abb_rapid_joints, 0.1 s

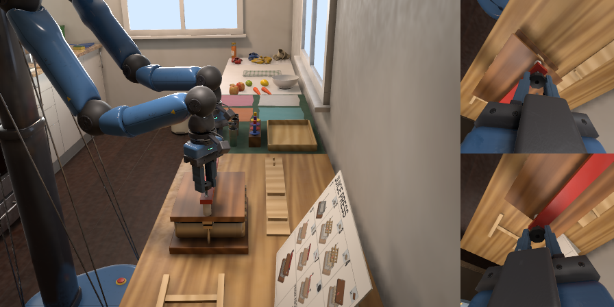R joints 18 24 85 0 -109 -158, 549 -369 212, 0 0 -100, 64 77 0, 31. L joints -36 40 58 0 -98 158, 551 -126 212, 0 0 -100, 85 53 0, 31. Torso joints 840. Base. Camera 654 -1320 709, -4 92 -40, 100 3 -3
T_ROB_R: MoveAbsJ [18.1,23.8,85.2,-0.1,-108.9,-158.1], vmax, fine, tool0;
T_ROB_R: g_MoveTo 30.6;
T_ROB_L: MoveAbsJ [-36.1,40.1,57.5,-0.2,-97.6,158.2], vmax, fine, tool0;
T_ROB_L: g_MoveTo 30.6;
Set_torso [840.0];
Set_base [0.0,0.0,0.0];

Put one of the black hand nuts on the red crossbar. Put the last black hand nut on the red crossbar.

T_ROB_R: MoveAbsJ [18.1,24.1,84.8,-0.1,-108.7,-158.1], vmax, fine, tool0;
T_ROB_R: g_MoveTo 0.4;
T_ROB_L: MoveAbsJ [-36.0,40.2,57.4,-0.2,-97.5,158.1], vmax, fine, tool0;
T_ROB_L: g_MoveTo 1.2;
Set_base [0.1,0.0,0.0];
